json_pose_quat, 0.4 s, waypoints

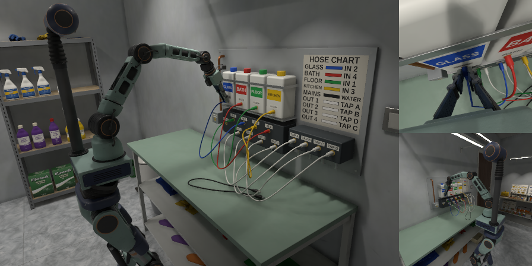R 738 60 371, 50 0 -87, -1 -100 0, 14. Base. Camera -203 -1215 700, 48 82 -32, 85 -53 -6
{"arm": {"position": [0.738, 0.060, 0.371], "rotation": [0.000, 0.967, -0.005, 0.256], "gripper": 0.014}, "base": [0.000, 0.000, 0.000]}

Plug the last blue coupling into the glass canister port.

{"arm": {"position": [0.735, 0.060, 0.372], "rotation": [-0.001, 0.966, -0.002, 0.258], "gripper": 0.025}}
